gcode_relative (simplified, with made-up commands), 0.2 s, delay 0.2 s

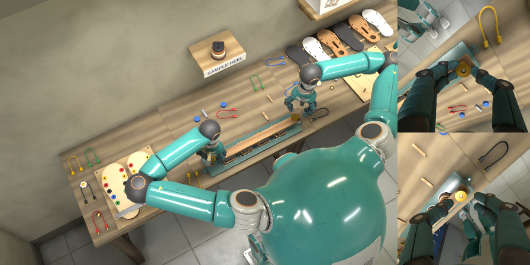R 360 -196 133, -1 0 -100, -68 -73 1, 38, tips 0 -28 146, 12 27 147, -12 27 147. L 361 192 90, 0 -1 -100, 63 78 -1, 20, tips 0 20 145, 12 -17 146, -12 -17 146. Base. Camera -198 455 1475, 44 -17 -88, -46 -88 -6

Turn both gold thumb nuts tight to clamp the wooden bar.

T1 G91 G1 X0.1 Y0.7 Z-2.0 A0.0 B0.0 C0.2 S37.8
T2 G91 G1 X0.0 Y0.0 Z0.0 A0.0 B0.0 C0.0 S5.1
